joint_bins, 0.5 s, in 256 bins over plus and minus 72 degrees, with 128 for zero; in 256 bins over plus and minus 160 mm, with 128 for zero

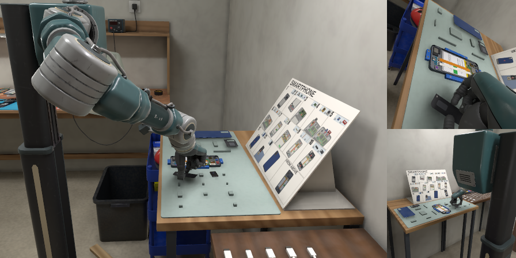R joints 71 73 -110 122 75 -25 -18, 364 -160 866, 0 1 -100, 41 91 1, 9, tips 17 29 107, 18 62 108, 6 44 72, -10 41 64, -21 39 58. Torso joints 765. Base. Camera 308 -979 1306, 9 94 -33, 100 -8 2

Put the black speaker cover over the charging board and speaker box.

80 116 170 146 40 88 239 18 128 128 128 128 128 128 128 128 128 128 128 128 128 128 128 128 128 128 128
